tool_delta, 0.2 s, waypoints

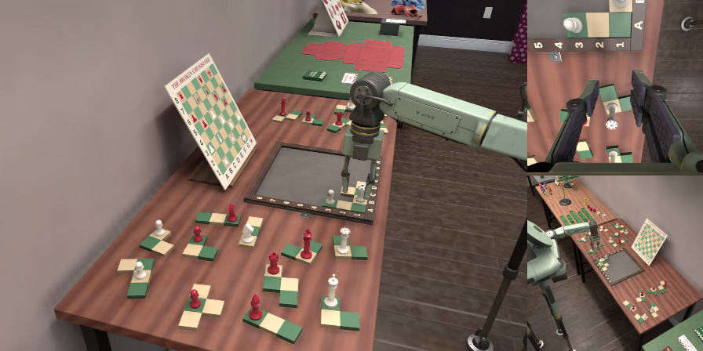R 229 602 923, 0 100 1, 96 0 -29, 40. Base. Camera 731, 0 53 85, 100 -1 0

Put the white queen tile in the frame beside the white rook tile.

R440497503499499484500
